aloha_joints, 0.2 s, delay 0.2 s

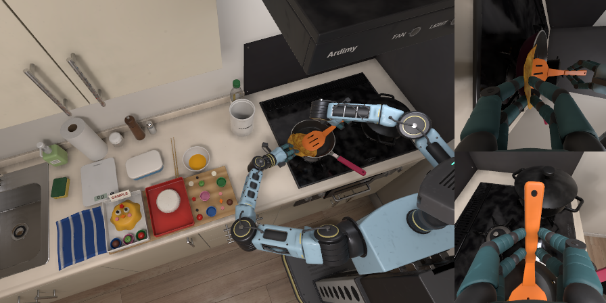R joints 108 -9 -126 55 98 -106 -136, 546 -112 1038, 6 -72 -69, -99 -13 4, 15, tips 19 -13 130, 19 18 131, -19 15 131, -19 -14 131. L joints 43 58 -63 94 -41 41 -85, 511 121 940, 24 -90 -35, 10 -34 94, 0, tips 18 3 132, 19 -13 132, -19 -9 133, -19 6 133. Torso joints 720. Base. Camera 46 521 2061, 44 -9 -89, -29 -95 -5
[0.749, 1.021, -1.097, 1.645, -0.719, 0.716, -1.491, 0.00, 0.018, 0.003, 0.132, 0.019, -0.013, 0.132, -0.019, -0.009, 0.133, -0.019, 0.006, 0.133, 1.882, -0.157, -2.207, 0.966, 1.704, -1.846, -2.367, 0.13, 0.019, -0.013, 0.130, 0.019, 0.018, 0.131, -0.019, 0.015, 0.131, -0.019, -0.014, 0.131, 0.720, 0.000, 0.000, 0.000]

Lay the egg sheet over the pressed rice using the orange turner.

[1.218, 1.038, -1.319, 1.809, -1.183, 0.863, -0.781, 0.00, 0.019, -0.008, 0.125, 0.019, 0.007, 0.123, -0.019, 0.011, 0.122, -0.019, -0.016, 0.122, 2.054, 0.100, -2.200, 1.118, 1.746, -1.814, -2.459, 0.00, 0.019, 0.015, 0.114, 0.018, -0.024, 0.101, -0.020, -0.027, 0.101, -0.019, 0.026, 0.102, 0.720, 0.000, 0.000, 0.000]
